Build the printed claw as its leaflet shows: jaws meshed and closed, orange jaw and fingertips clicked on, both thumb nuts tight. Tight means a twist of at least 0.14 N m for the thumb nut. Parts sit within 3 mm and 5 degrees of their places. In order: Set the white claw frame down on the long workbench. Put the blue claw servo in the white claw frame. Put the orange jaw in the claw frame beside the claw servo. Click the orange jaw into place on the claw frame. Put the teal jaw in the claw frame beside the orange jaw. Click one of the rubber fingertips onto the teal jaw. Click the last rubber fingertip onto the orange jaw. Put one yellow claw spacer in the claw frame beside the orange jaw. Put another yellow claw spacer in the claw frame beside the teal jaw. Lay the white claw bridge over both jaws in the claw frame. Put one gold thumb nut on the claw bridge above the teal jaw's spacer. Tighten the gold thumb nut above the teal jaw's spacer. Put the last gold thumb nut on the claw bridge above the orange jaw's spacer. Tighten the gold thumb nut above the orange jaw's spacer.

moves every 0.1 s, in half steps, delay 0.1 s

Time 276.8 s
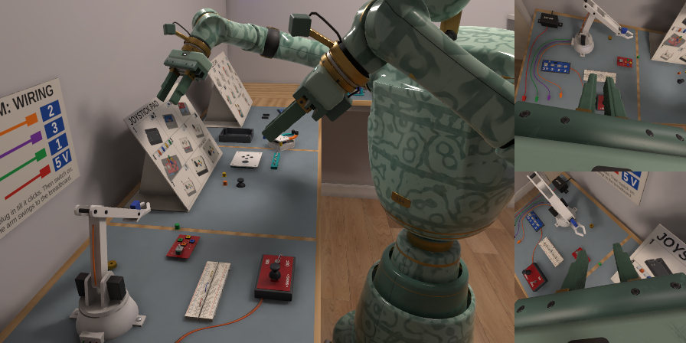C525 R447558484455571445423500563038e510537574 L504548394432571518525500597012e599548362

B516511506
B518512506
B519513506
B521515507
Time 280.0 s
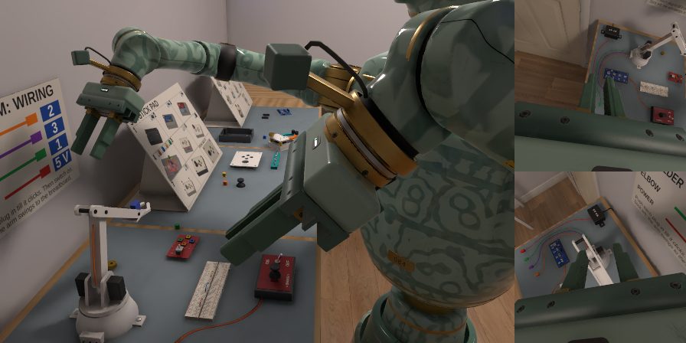C525 R426564415470572437410500543038e481541509 L494548323430571510514499599012e592548303

R497554585504468499500
R497554585504466499500
R497552583504468501500
R498544569504474501500
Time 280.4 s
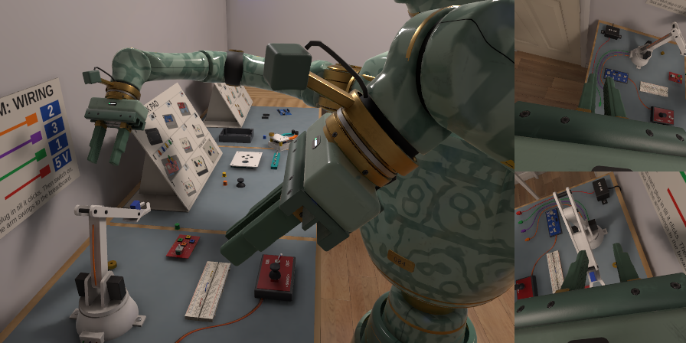C525 R425576433487573433402500520038e486546518 L494548323430571510514499599012e592548303

R499534553504480501500
R499518528502488500500
hold
hold
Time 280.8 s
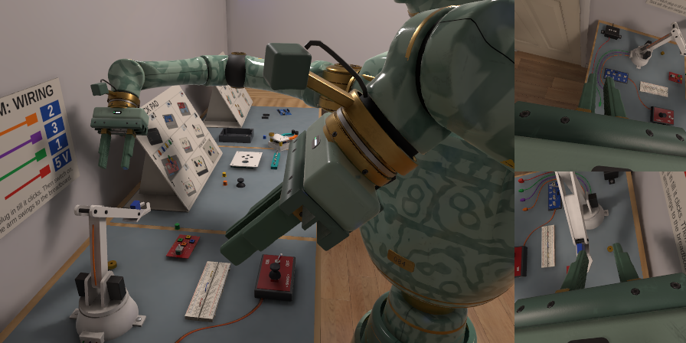C525 R424583444497574433400500504038e488548521 L494548324430571510513500599012e592548303

hold
R480528496508500499500
R460558495516500499500
R461568491518500499500
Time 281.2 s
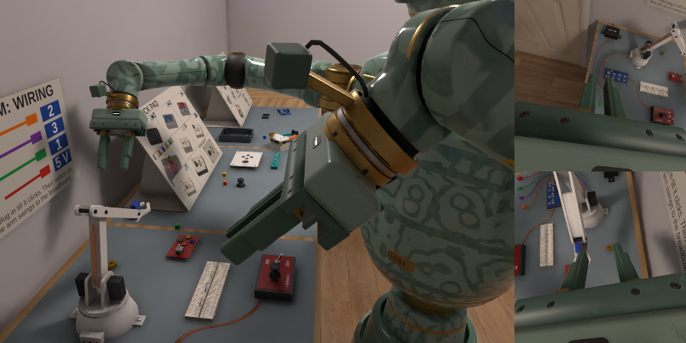C525 R423586444497576435400500504038e486548518 L495548324430571510513500599012e592548303

R473568491516500499500
R484568489510500500500
R488566488506500501500e487512473
R490564488e488512475
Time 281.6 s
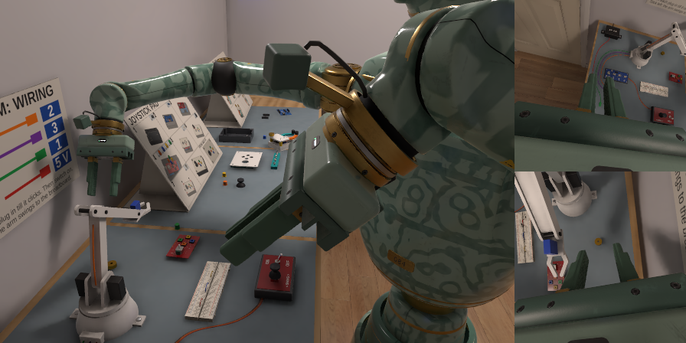C525 R416601442498582443400501504038e480550509 L494548323430571510513500599012e592548303

R492558488502502502500
R497552495
R500542500
R500528502
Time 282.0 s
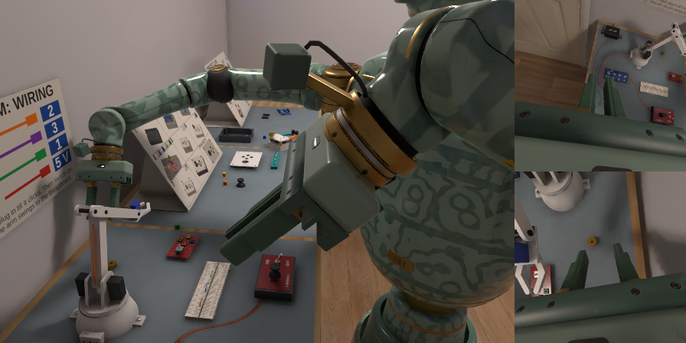C525 R414614439498583444400500504038e478553504 L494548323430571510513500599012e592548303

R500516500
R500506500
hold
hold
